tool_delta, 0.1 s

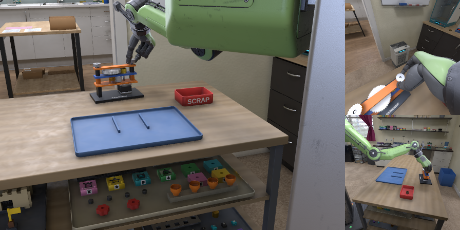R -139 257 1216, -44 88 15, 53 12 84, 13, tips 14 27 124, 16 66 125, 6 45 63, -11 43 56. Base. Camera 1245, 0 36 93, 100 1 0

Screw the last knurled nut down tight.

R503500501506474481503t500498499i500503500m500500500r500500500 B500500500
